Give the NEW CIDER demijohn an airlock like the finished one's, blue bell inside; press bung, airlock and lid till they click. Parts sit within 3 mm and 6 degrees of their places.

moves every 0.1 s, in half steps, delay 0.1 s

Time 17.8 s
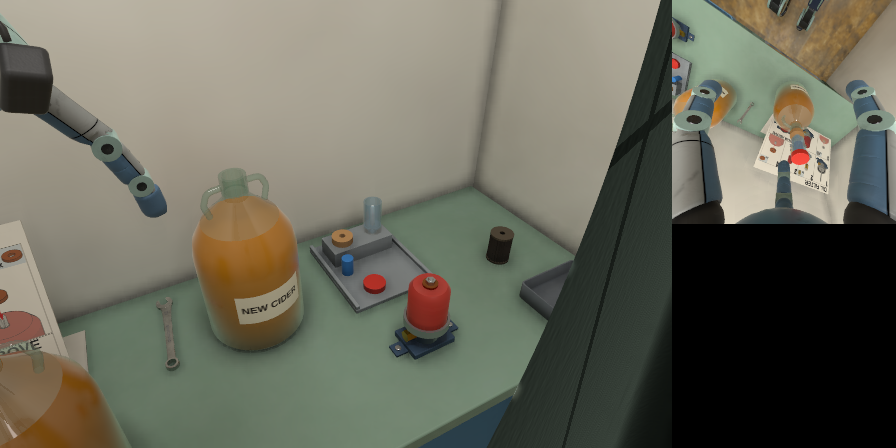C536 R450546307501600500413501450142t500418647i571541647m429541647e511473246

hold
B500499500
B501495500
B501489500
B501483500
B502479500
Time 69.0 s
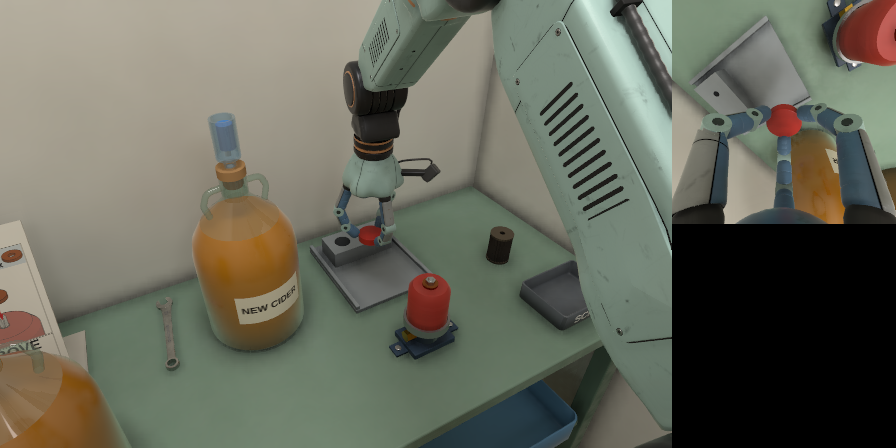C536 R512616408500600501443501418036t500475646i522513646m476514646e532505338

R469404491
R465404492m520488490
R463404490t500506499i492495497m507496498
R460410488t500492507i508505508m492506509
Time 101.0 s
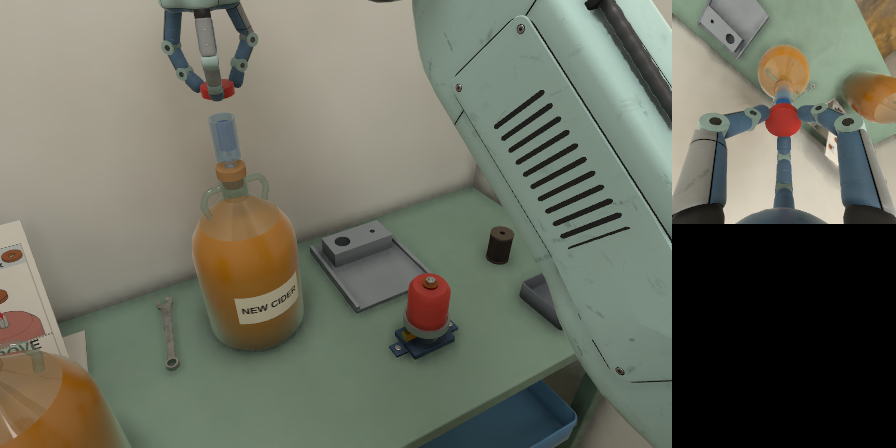C536 R462553394500600500427500432036t500473646i522513646m478513646e514502325

R498528502
R498522500500500500500
R500516498
R500514500
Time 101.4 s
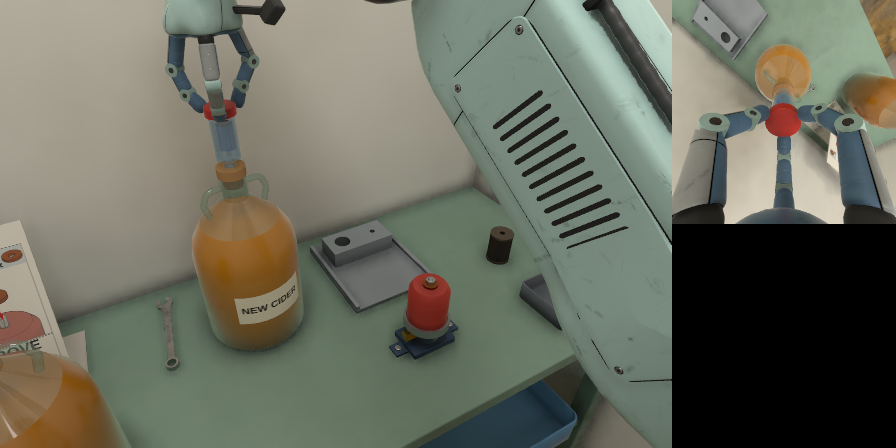C536 R462559394500600499427499431036t500473646i522513646m478513646e515502325

R500512500
R500508500
R500502500
hold
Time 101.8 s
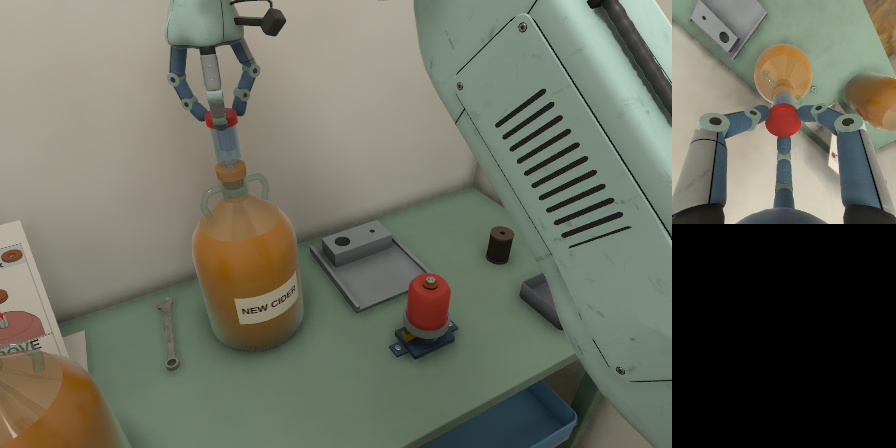C536 R462561394500600499427499431036t500473646i522513646m478513646e515502325

hold
R500508500t500520492i478486488m523485488
R500514500t500530484i466480476m534479476
R500518500t500531483i465479475m536478474
R500522502
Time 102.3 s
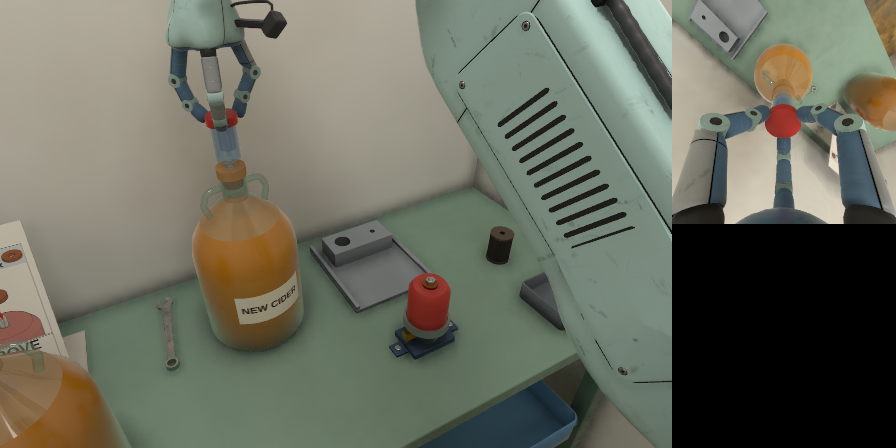C536 R462562394499600500427499431035t500474645i521513645m478513646e515502325

R498520502
R498518500m537478474
hold
Ri465480475m537479473
hold
R498512502
R498506502
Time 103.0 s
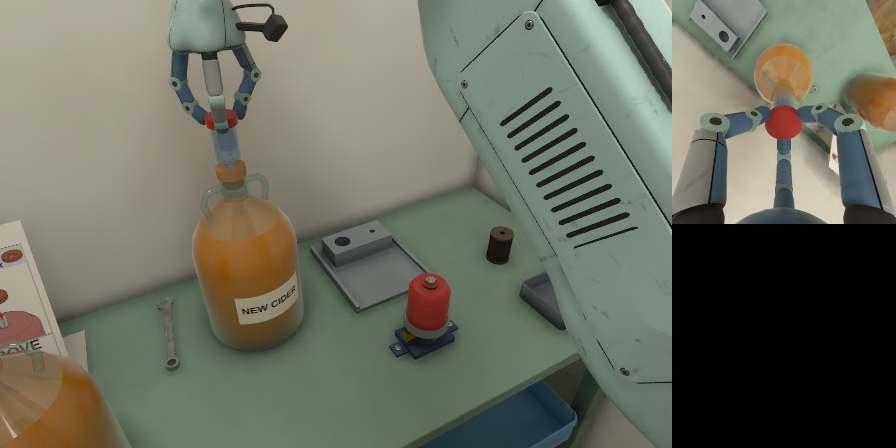C536 R462562394499600500427499431035t500475645i522513645m478513645e515502325

R498500500
R498496500
hold
hold
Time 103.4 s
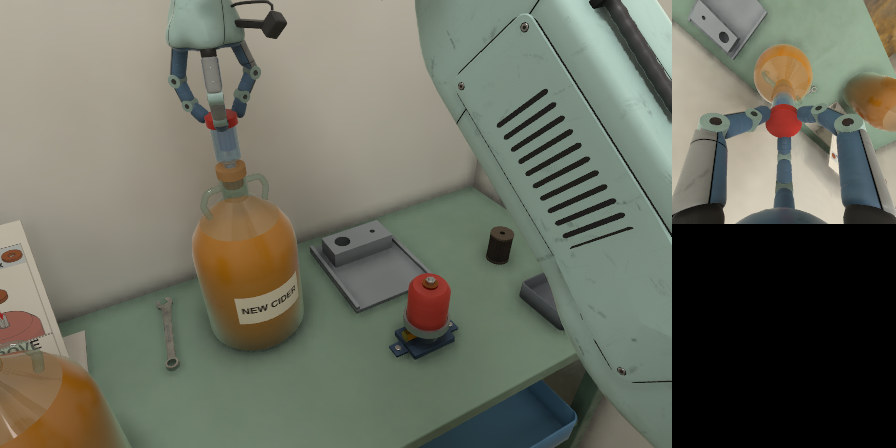C536 R462561394500600499427499431035t500474645i521513645m478513646e515502325

Rt500523489i472483483m529482482
Rt500508497i490494496m511493496
Rt500499500i501500500m499500500
Rt500497500i502502500m498502500
Rt500496500i503502500m497502500
hold
Rt500499500
